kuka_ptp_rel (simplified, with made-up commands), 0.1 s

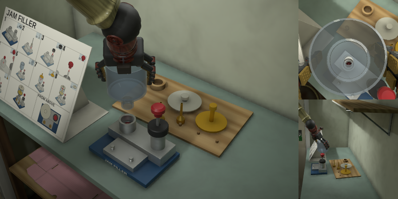R joints 7 17 55 68 53 38 72, 701 55 224, 29 46 -84, 85 -53 0, 109. Torso joints 411. Camera 282 -686 810, 44 66 -62, 83 -55 0

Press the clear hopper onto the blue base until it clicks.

PTP_REL {A1 0.06, A2 0.36, A3 0.38, A4 -0.18, A5 0.56, A6 -0.30, A7 -0.77}
GRIP(99.9)
